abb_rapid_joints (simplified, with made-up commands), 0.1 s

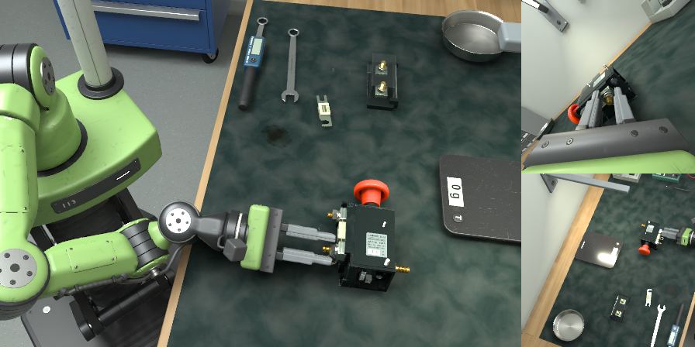R joints 31 97 59 120 -37 -41 100, 491 258 959, 71 70 -8, 55 -62 -56, 24. Torso joints 224. Camera 739 -54 1672, -47 36 -80, 60 80 0
MoveAbsJ [30.9,96.9,59.5,120.5,-36.7,-40.9,99.6], v10, fine, tool0;
g_MoveTo 24.1;
Set_torso [223.9];

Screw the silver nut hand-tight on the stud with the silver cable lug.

MoveAbsJ [30.2,95.9,58.5,120.8,-38.0,-41.9,89.3], v40, fine, tool0;
g_MoveTo 31.6;
